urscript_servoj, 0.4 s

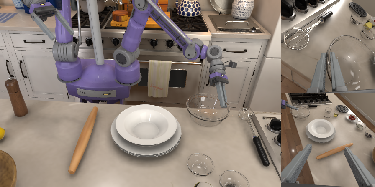R joints -2 -26 67 51 58 100, 354 -9 346, 44 67 -60, 87 -49 9, 80. L joints 65 20 126 57 61 144, 355 639 61, 80 13 -59, 46 -75 47, 9. Torso joints 290. Camera 1188 346 661, -83 -6 -56, -8 100 1
servoj([-0.0321, -0.4458, 1.1647, 0.8885, 1.0045, 1.7399]) # right
rq_move(0) # right
servoj([1.1402, 0.3446, 2.1907, 0.9982, 1.0667, 2.5084]) # left
rq_move(226) # left
set_torso([0.290])

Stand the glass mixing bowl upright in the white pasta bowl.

servoj([-0.0307, -0.4462, 1.1650, 0.8893, 1.0057, 1.7389]) # right
servoj([1.1468, 0.2685, 2.0656, 1.0022, 1.0747, 2.5075]) # left
rq_move(255) # left
